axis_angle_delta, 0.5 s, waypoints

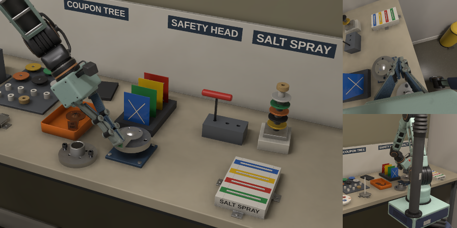R 409 -284 90, 0 -64 -77, -100 -1 0, 1. Base. Camera -500 -766 775, 80 30 -52, 37 -93 3

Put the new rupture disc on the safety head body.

position: 0.0 0.0 -0.9; rotation: -0.23 -0.84 0.50 0.1; gripper: 0.0
base: 0.0 0.0 0.0
